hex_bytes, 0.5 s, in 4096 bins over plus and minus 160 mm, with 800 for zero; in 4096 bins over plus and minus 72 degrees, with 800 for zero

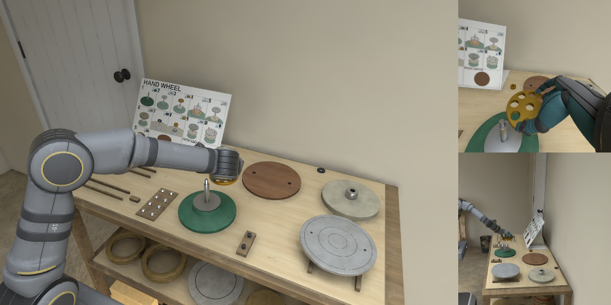R -7 521 684, -39 82 42, 73 0 68, 46, tips 13 2 104, 13 84 102, 5 38 53. Base. Camera 701, 1 55 84, 100 -2 0

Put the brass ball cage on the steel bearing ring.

8E46749228597FA7879EF80B7F3802800800800800800800800800800
